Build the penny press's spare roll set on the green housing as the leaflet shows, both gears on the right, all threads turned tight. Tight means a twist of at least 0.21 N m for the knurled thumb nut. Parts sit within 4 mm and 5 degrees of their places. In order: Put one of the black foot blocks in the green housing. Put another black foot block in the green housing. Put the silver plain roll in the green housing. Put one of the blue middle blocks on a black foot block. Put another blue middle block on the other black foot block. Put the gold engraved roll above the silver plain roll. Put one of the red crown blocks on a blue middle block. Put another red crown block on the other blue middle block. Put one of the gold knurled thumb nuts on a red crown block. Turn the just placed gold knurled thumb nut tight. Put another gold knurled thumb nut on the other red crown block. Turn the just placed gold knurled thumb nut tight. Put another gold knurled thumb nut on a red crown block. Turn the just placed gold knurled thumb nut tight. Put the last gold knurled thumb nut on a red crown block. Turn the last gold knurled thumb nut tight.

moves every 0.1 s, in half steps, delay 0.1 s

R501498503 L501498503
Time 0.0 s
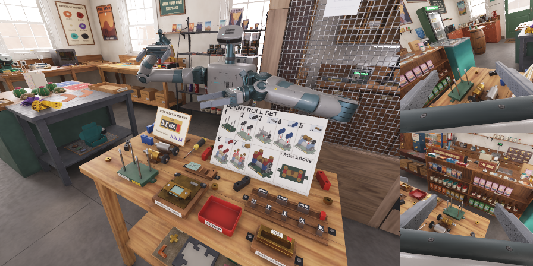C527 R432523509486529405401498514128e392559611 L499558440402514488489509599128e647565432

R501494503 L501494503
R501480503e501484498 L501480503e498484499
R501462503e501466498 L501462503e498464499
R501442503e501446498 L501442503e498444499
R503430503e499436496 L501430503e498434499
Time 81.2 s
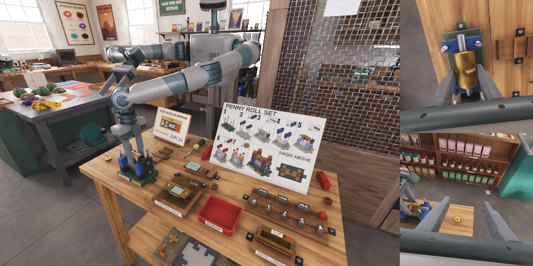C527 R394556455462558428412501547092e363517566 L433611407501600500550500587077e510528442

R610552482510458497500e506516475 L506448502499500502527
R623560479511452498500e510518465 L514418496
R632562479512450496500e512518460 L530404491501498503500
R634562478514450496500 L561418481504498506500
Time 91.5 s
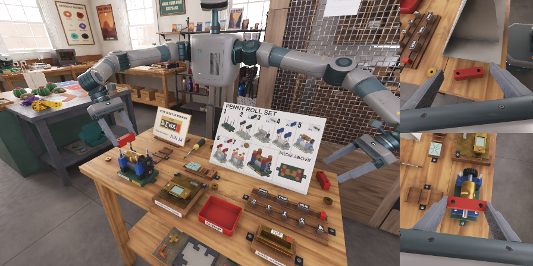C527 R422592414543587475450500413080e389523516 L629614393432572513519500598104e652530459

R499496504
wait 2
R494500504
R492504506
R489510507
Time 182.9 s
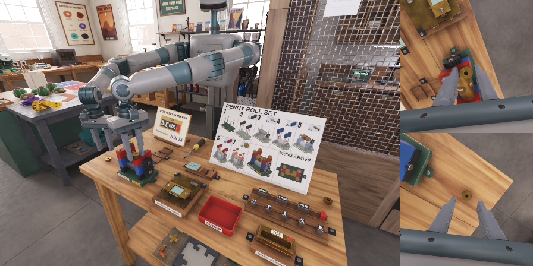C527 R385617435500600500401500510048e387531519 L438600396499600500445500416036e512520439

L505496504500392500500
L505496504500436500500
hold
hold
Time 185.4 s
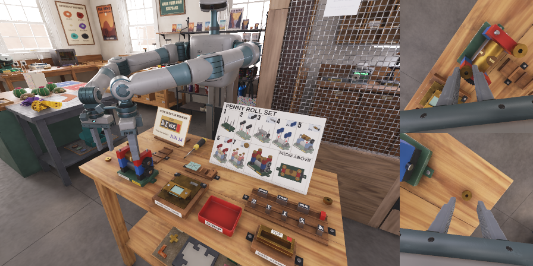C527 R385617435500600500401500510048e387531519 L438600396500600500494500600027e512522439

L503498503498606499500
L503498503498586499500
L503498503498578499500
L503498503498574499500
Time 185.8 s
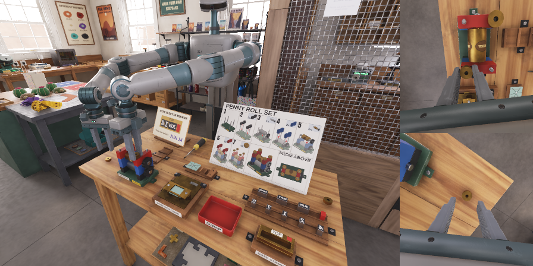C527 R386617435500600500401500510048e387531519 L438600396500600500550500586027e512522439

L503498503497572501500
L503498503499572502500
L503498503499572502500
L503498503499572502500
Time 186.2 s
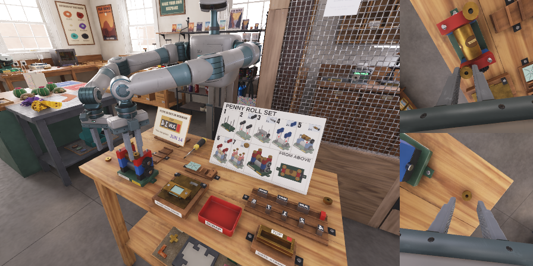C527 R385617435500600500401500510048e387531519 L438600396500600500580500561027e512522439

L503498503499572502500
L503498503497572501500
L504498501498572499500
L504498501498572499500
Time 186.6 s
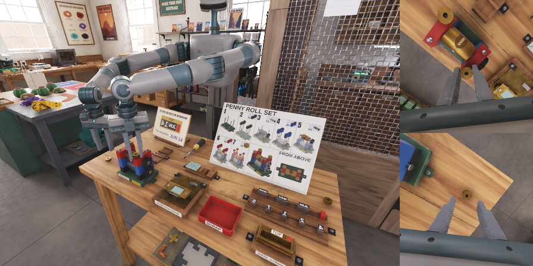C527 R385617435500600500401500510048e387531519 L438600396499600500597501526026e512522439

L504498501500572500504
L504498501500574500500
L504498501500572500500
L504498501497560501500
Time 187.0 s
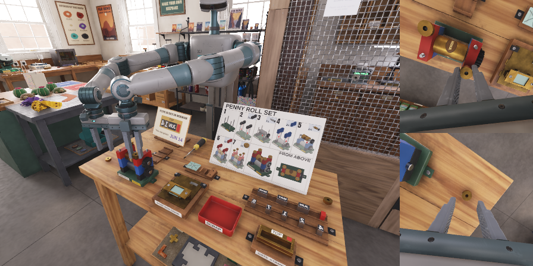C527 R385617435500600500401500510048e387531519 L438600396500600500599500489026e512523439

L505498504500480500500
hold
hold
hold
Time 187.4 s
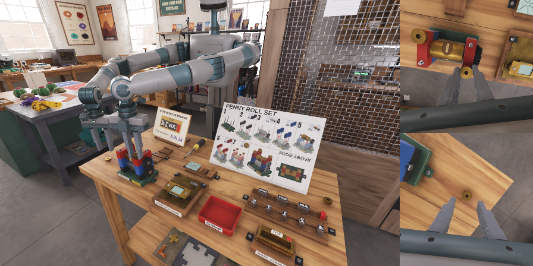C527 R385617435500600500401500510048e387531519 L438600396500600500599500489026e512523439

hold
L505498504500510500500
L505498504500522500500
L505498504500524500500
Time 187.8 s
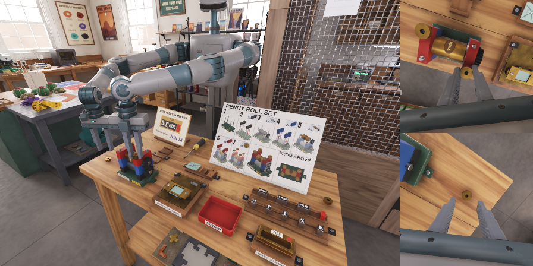C527 R385617435500600500401500510048e387531519 L438600396500600500600500490026e512523439

L505498504500520500500
hold
hold
hold
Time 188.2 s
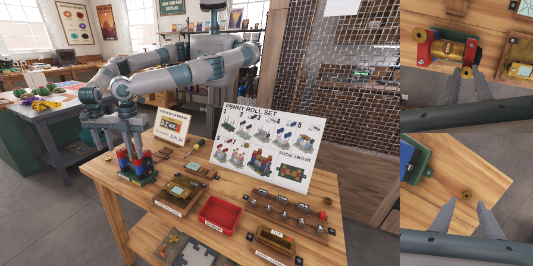C527 R385617435500600500401500510048e387531519 L438600396500600500598500482026e512523439

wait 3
L509498505
L511498504
hold
hold
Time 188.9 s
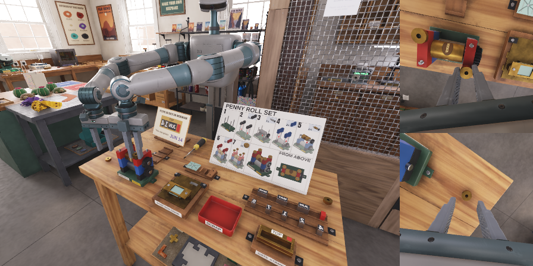C527 R385617435500600500401500510048e387531519 L438600396500600500598500481026e513522439

hold
L511498506500516500500
L511498506500526500500
L511498504500528500500
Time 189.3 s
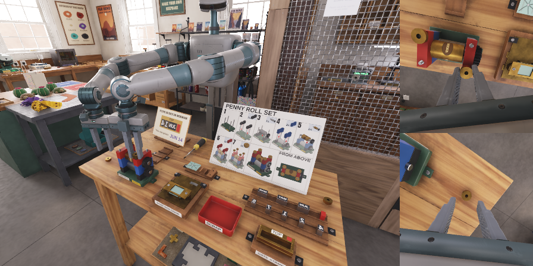C527 R385617435500600500401500510048e387531519 L438600396499600500598501479026e513522438

hold
hold
hold
hold
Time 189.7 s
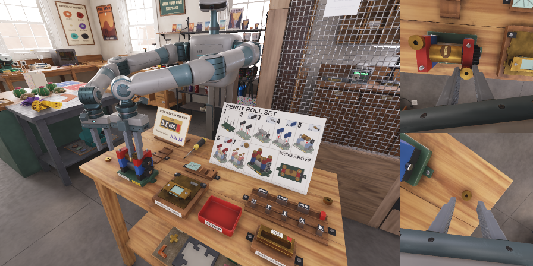C527 R385617435500600500401500510048e387531519 L438600396499600500595501470027e514522438

L506498502500500500500
hold
hold
hold
L505498504
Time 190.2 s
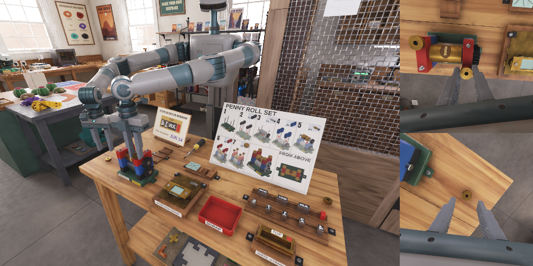C527 R385617435500600500401500510048e387531519 L438600396499600500595501470027e513523439

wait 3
R504500501 L505498504500500500521
R503516499
R501536496500502500500 L508494503
R501558496 L519476500500498500500
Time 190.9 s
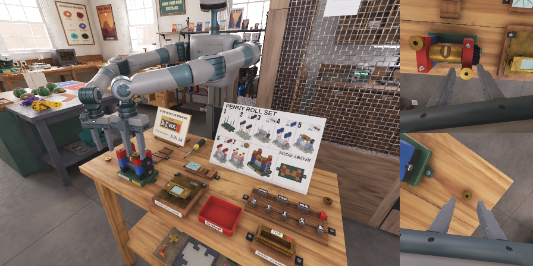C527 R385618434500600500401500510048e388532518 L438600397499600500595501470048e513523438

R501570496 L537458496500490500500
R503566499499502502500 L571456490500474500500
R504554499 L602466486500456500500
R504532501 L634482480500442500500
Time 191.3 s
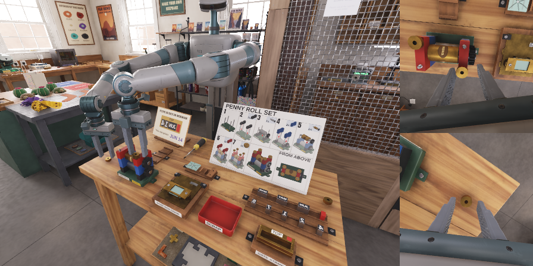C527 R385629434501600500401501512048e391538516 L443595396500600500597500477048e524518432

L646494480502436501500
L651502480502434501500
L653504480502432501500
L653506480502432501500
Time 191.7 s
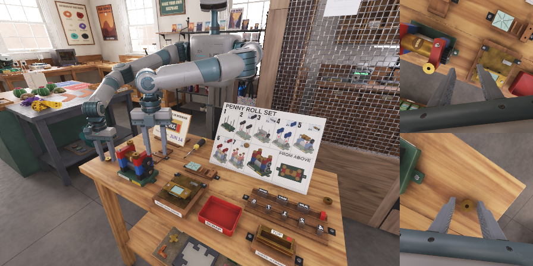C527 R386631433500600500401500512048e392540516 L465594392499600499599501510048e548517424

L653508480503432499500
L653510480503432499500
L651510480501432498500
L651512480500432500500
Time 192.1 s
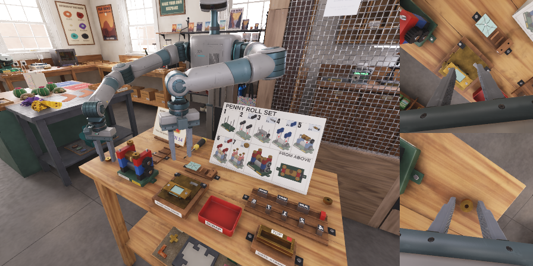C527 R385632433500600500401500512048e392540516 L489596388499600500589501546048e571517421

L649512479500432500500e620500507
L649514479500432500500
L649514479500432500500
L649516479501432498500
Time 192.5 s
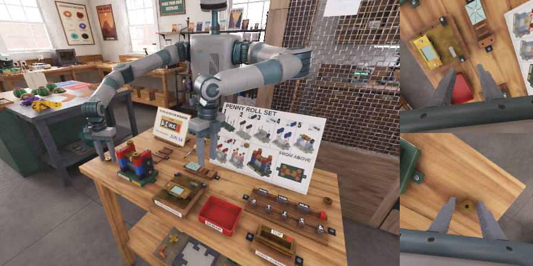C527 R386631433500600500401500512048e392540516 L512598384499600499566501575048e591517423

L650518481503432499500
L648518481502432501500
L648518481500432500500
R501498504 L647520478500432500500
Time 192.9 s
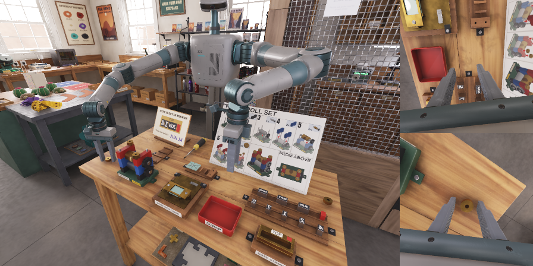C527 R386632433500600500401500512048e392540516 L535601381499600500535500594048e609518428

L648522481501432498500e584504537
L646524480501432498500
L646524480501432498500
L646524480500432500500
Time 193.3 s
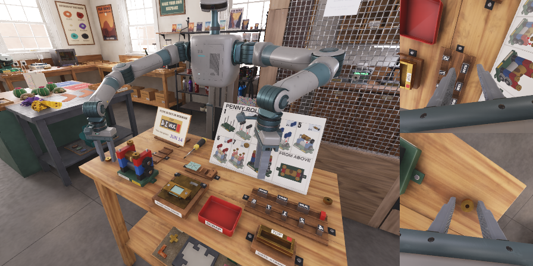C527 R386632433500600500401500512048e392540516 L559605377500600500498500600048e623519434

L648526481500432500500
L646526480498432499500
L646526480498432499500
L646526480499432497500
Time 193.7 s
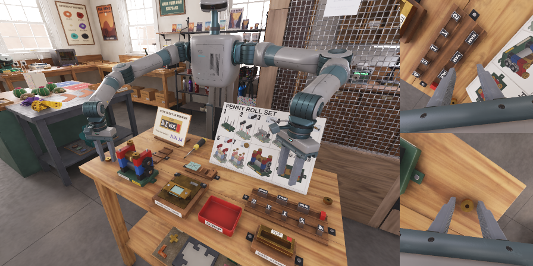C527 R386631433500600500401500512048e392540516 L581610373499600500462500592048e633521440

L644526479499434497500
L638526479498436499500e525504519
L629524483498440499500
L606518487500450500500
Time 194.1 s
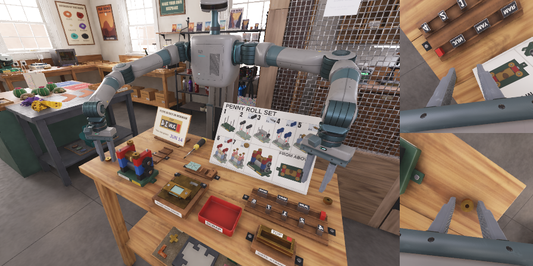C527 R386631433500600500401500512048e392540516 L604614370500600500432500573048e639522445

L581514492500462500500
L548506495
L524502498
L508498501499496497500
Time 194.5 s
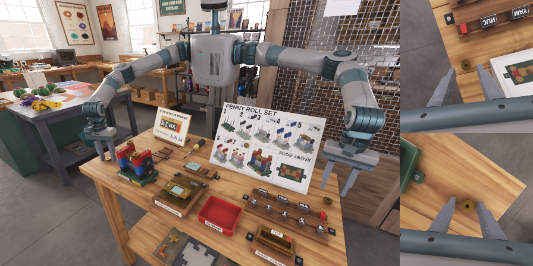C527 R386632433500600500401500512048e392540516 L616617368499600500418499558048e640523446

hold
hold
hold
R501498503500500500460
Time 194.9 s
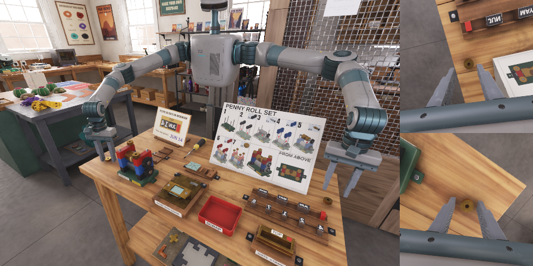C527 R386632433500600500401500512048e392540516 L617617368500600500418500557048e640523446

R501498503500500500460
R499498502500500500466
hold
R499498504
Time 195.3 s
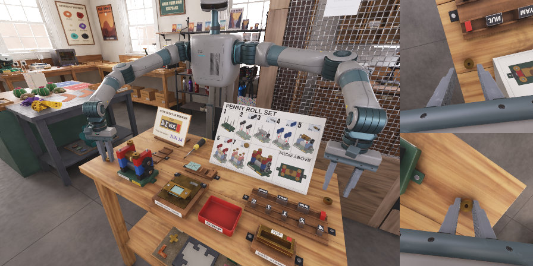C527 R386632433500600500401500512026e392540516 L617617368501600500418500557048e640523446

hold
R501492504
R501470504
R501438503500498500500
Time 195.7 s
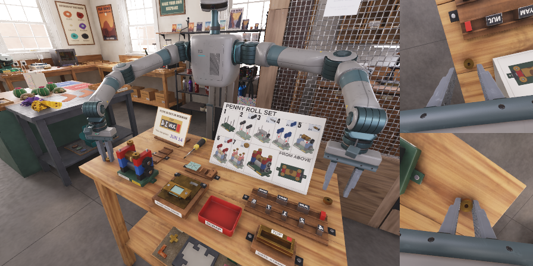C527 R386631433500600500401500512026e392539516 L617617368501600500418500557048e640523446

R505406498500488500500
R511386493501472498500
R520392484500448500500
R531412477500428500500
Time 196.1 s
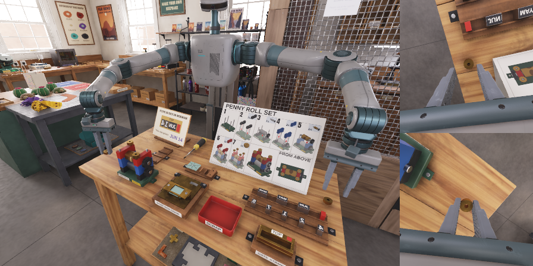C527 R387616432500600500400500500026e389531517 L617617368500600500418500557048e640523446

R538434471500414500500
R541448465500406500500
R539456465500404500500
R539458465500404500500
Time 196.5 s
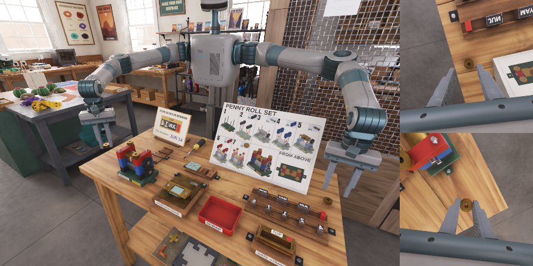C527 R393606427500600500411500453026e393526512 L617617368501600500418500557048e640523446

R539458467500404500500
R541458467500404500500 L499496504
R541458467500404500500
R541458465500404500500
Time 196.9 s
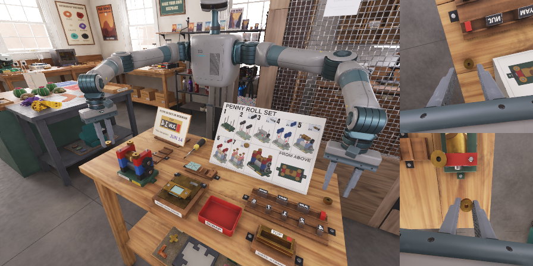C527 R399600421500600500446500416026e399523506 L617617368501600500418500557048e640523446

R541460467500404500500
R541460467500404500500
R544464464498406499500
R545470460498414499500
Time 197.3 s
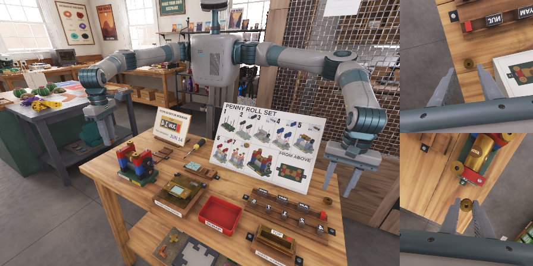C527 R406594415500600500495500400026e406520501 L617617368501600500418500557048e640523446

R547486461500434500500
R544502464499456502500
R531508477
hold
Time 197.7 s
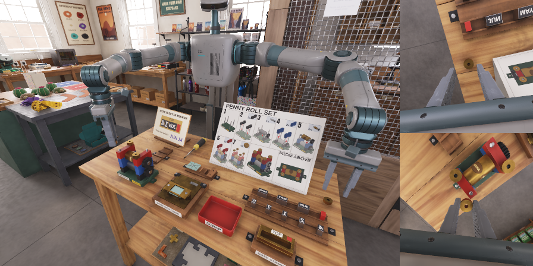C527 R413594408500600500525500403026e416520494 L617617368500600500418500557048e640523446

hold
hold
hold
hold
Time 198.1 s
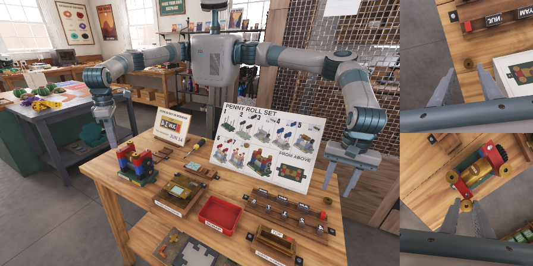C527 R413594408500600500526500403026e417520494 L617617368501600500418501557048e640523446

R507502504501498498500
R513506506
R516510508
R516512510
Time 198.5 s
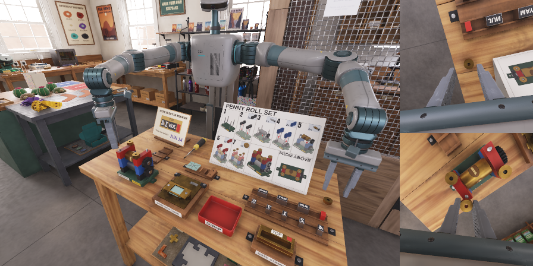C527 R415595408500600500527500404026e417521494 L617617368500600500418500557048e640523446

R512514508
R508514507
R504516506
R502514505501502498500
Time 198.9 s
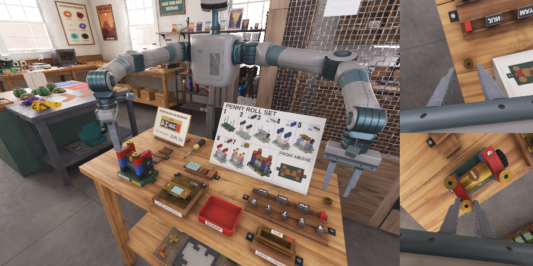C527 R416598408500600500527500404026e417522494 L617617368501600500418500557048e640523446

R500510506501508498500
R501506504499522497500
R501500504498560499500
R501500504500600500500
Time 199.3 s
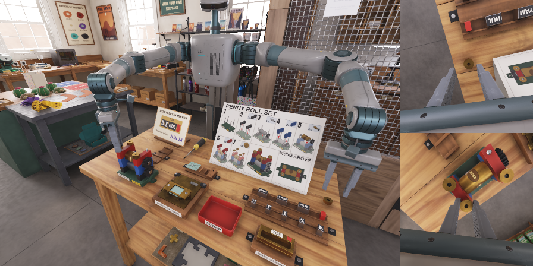C527 R416599408501600501521500402026e418523494 L617617368500600500418500557048e640523446

R501500504500632500500
R501500504500648500500
R501500504500654500500
R501500504500656500500
